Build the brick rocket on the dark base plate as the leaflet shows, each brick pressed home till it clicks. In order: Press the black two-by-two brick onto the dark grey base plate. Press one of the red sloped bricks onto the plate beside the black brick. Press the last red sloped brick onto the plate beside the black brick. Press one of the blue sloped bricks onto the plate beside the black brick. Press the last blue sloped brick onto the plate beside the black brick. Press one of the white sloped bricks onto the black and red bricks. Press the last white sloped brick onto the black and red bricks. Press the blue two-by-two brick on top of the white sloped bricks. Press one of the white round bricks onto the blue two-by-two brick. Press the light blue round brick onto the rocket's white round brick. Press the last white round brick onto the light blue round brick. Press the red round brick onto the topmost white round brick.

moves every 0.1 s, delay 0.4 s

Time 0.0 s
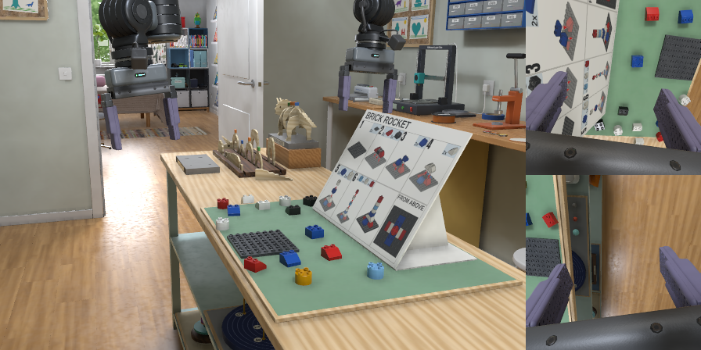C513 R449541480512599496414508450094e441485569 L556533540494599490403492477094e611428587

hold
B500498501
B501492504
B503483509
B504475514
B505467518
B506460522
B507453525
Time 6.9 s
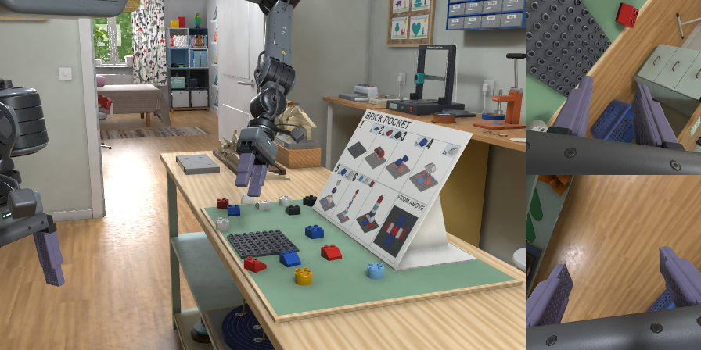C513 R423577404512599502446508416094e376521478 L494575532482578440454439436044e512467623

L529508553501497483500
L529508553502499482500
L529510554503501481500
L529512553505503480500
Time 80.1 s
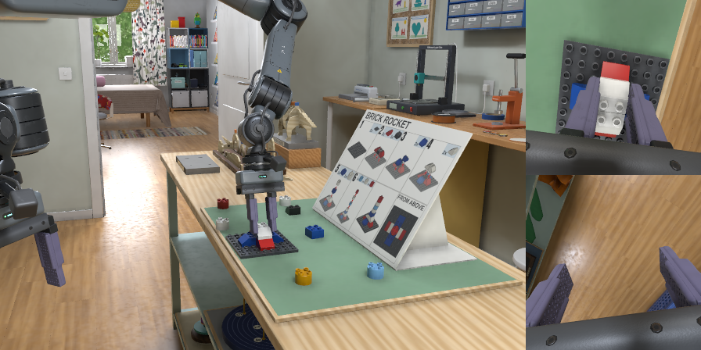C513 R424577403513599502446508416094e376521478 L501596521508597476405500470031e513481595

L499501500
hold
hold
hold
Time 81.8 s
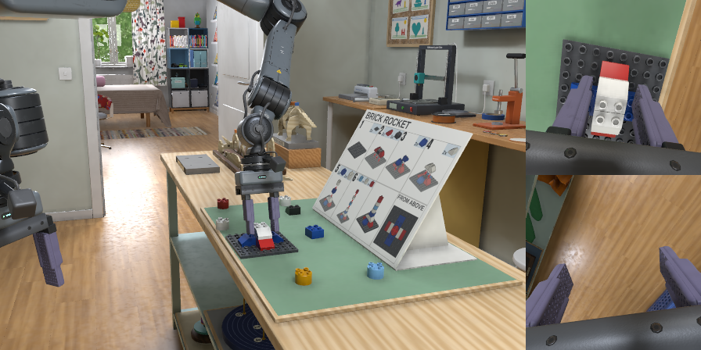C513 R423577403512599502446508416094e376521478 L500596521508597476405500470045e513482595

L530490519480496494500
L533495523478495492500
L536497523477495491500
L537500523477495491500
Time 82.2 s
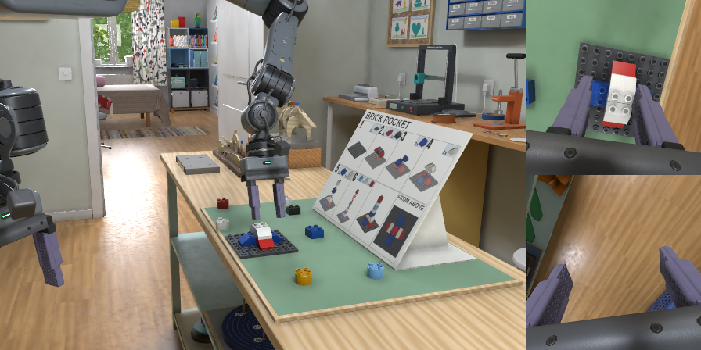C513 R423577403512599502446508416094e376521478 L505588523510595470405500469045e514477602

L535502522480496491500
L527507518488498494500
L517511512
L509510506499500499500
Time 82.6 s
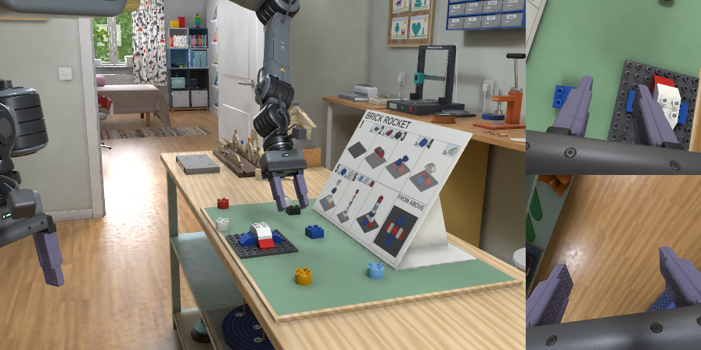C513 R423577403512599502446508416094e376521478 L520586533524578443408500462045e510473621

L503507502
hold
hold
hold
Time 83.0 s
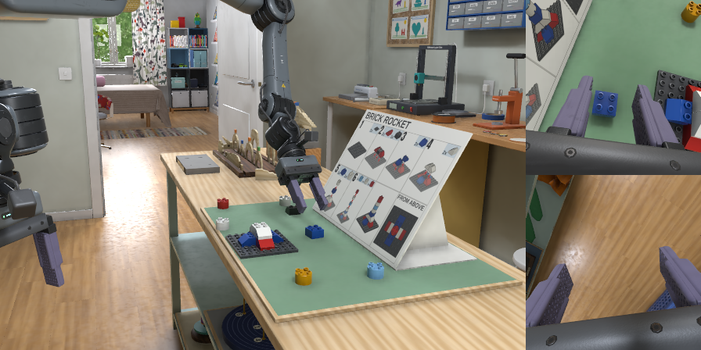C513 R423577403512599502446508416094e376521478 L530589540530567432409500459045e507476624

L500504500
L500508499
L501514497
L502518496500499500500e499514487
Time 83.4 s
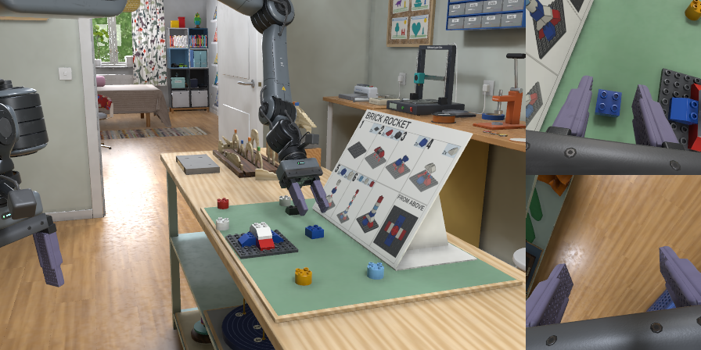C513 R423577403512599502446508416094e376521478 L530590540530567432409500459045e507477624

L501520496e499515485
L501517497
L501512498
L501507499
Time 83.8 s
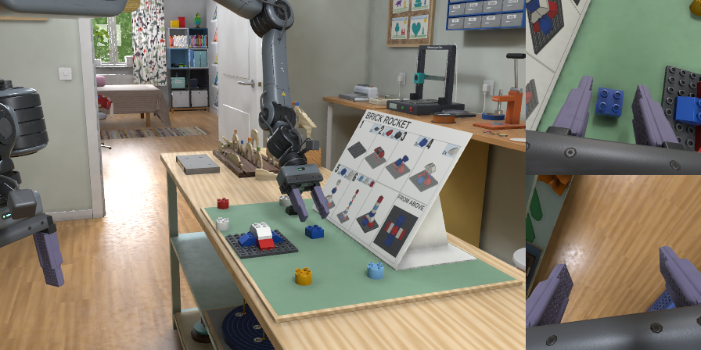C513 R423577403512599502446508416094e376521478 L531595539530567432409500459045e507480622

hold
hold
hold
hold
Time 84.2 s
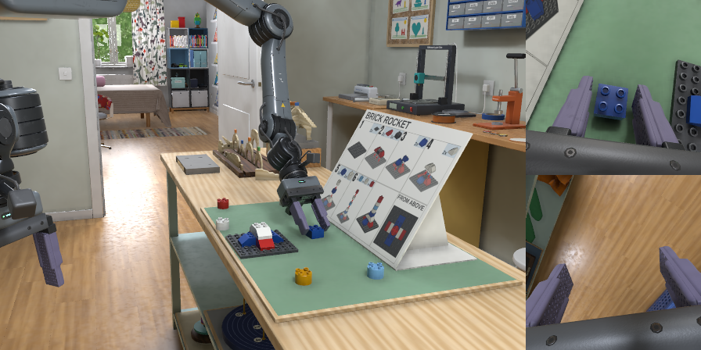C513 R423577403512599502446508416094e376521478 L531601538531567433409500459045e506486617

L500500500500500500460
L500500500500500500460
L500500500500500500460
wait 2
L500500501500500500465
hold
L500500500
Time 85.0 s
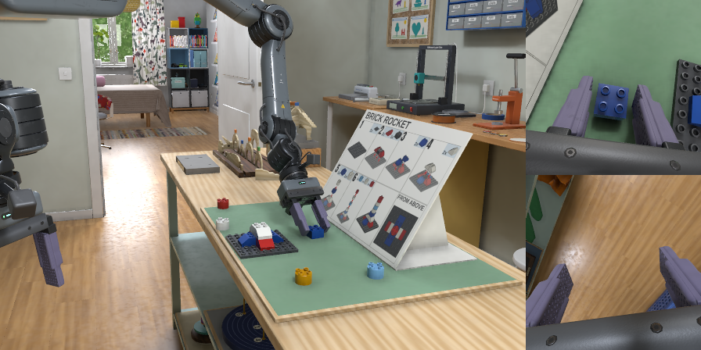C513 R423577403512599502446508416094e376521478 L531602538531567433409500459042e506486616

hold
hold
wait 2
L500496500
L500491500
